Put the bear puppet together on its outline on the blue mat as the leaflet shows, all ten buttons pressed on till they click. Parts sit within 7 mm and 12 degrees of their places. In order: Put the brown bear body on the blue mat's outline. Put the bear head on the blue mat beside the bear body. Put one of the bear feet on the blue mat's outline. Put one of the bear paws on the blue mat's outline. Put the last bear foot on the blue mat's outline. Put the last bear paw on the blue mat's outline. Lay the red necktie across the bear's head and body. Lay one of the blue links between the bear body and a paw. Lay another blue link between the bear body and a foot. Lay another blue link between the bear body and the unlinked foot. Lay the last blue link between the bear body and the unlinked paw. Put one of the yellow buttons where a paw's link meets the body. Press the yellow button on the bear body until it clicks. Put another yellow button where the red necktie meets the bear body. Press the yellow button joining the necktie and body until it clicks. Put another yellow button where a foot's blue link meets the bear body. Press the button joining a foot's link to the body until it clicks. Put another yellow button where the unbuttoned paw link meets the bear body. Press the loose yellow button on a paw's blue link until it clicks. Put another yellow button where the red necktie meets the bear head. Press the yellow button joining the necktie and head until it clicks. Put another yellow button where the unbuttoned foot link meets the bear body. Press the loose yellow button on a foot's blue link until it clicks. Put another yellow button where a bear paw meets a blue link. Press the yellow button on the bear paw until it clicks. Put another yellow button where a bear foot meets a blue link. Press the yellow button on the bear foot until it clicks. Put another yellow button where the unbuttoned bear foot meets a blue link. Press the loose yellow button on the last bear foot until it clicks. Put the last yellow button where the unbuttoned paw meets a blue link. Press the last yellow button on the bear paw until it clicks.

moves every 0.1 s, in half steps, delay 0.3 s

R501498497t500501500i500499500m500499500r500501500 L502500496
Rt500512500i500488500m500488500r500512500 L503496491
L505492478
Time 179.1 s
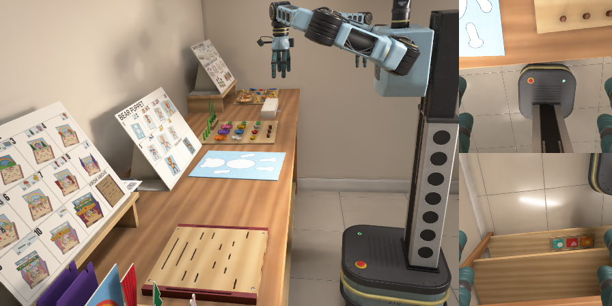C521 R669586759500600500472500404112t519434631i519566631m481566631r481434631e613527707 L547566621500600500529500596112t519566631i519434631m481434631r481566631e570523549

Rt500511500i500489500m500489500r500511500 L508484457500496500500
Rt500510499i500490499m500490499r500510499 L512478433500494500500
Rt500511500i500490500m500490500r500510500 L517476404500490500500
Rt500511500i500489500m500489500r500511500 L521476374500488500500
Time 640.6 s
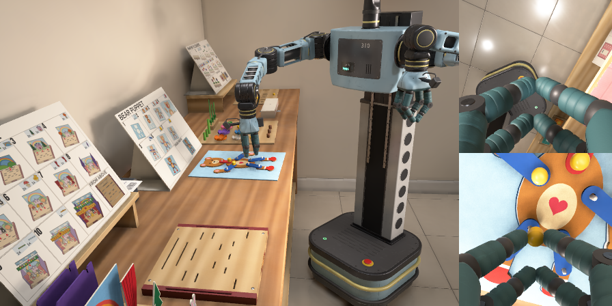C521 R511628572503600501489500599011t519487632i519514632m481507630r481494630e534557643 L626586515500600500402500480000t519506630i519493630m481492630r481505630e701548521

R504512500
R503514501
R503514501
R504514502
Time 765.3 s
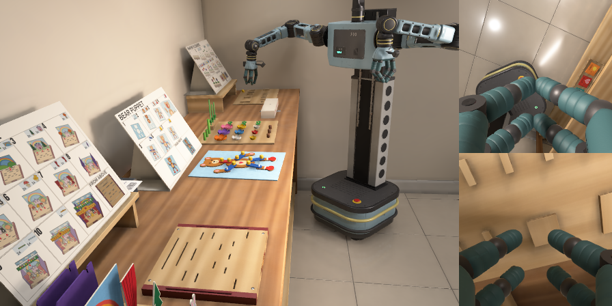C521 R525616844492600504449499414021t519481631i519518631m481518631r481482631e597544872 L656586650500600500402500480000t519507630i519494631m481492631r481505631e730550655

R477506660504578502500
R478518650504566502500
R485542617503548501500
R489560576503528501500 Lr500497498
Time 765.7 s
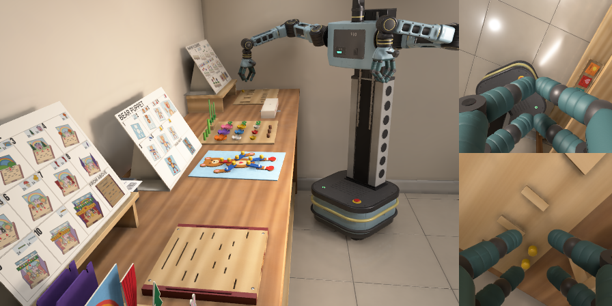C521 R520616870495600509412500453021t519481631i519518631m481518631r481482631e597543872 L656586650500600500402500480000t519507630i519494631m481492631r481505631e730550655

R494564539
R498556516
R500538504
R501522502 Li500503499
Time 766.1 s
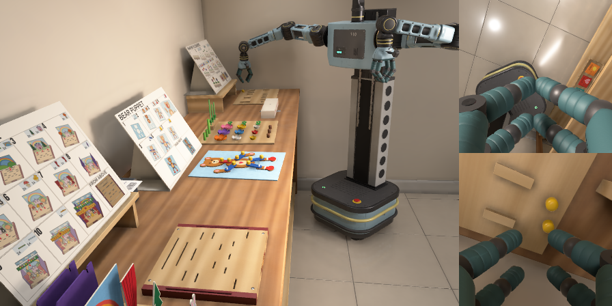C521 R517623888498599510403500478021t519481631i519518631m481518631r481482631e591546869 L656586651500600500402500480000t519507630i519494631m481492631r481505631e730550655

R502510499
hold
hold
hold
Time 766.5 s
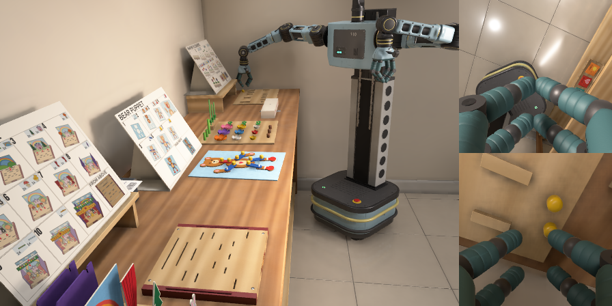C521 R517629890498599511402500478021t519481631i519518631m481518631r481482631e589549868 L656586651500600500402500480000t519507630i519493631m481492631r481505630e730550655

hold
hold
R503498498
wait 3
R502498499
R498500501
R495504503
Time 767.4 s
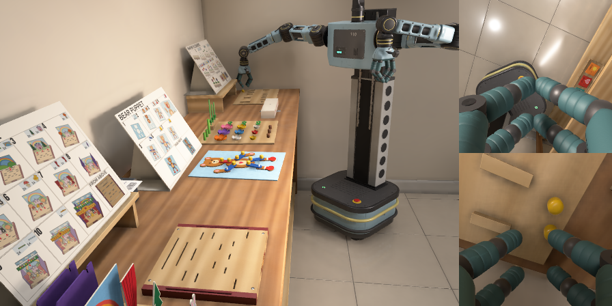C521 R517630889498599511402500478021t519481631i519518631m481518631r481482631e589549868 L656586651500600500402500480000t519507630i519493631m481492631r481505630e730550655

R492506503
R492506505
R492506505503500501500
R490506506
R491506504 Li500504498
